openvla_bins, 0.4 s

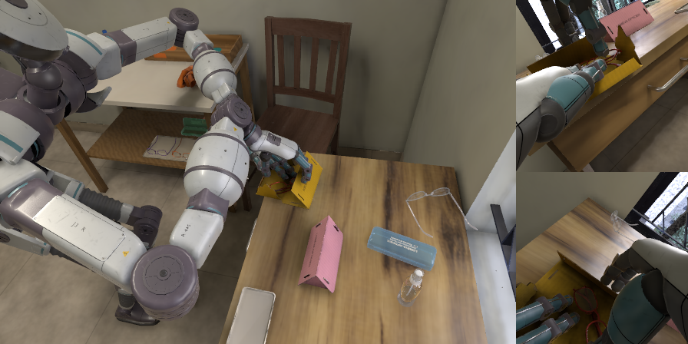R 84 4 1012, 17 69 70, 95 6 -29, 94, tips 21 0 153, 30 115 154, 6 116 155. L 15 9 1166, 17 88 45, -72 -20 66, 35, tips 73 -128 91, 37 -178 119, 6 -191 124. Base. Camera 1548, -10 -69 -71

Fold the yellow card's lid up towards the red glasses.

127 128 129 128 128 128 201 128 128 128 128 128 128 128 128 128 128 128 127 128 128 128 44 128 128 128 128 128 128 129 129 129 128 128 128
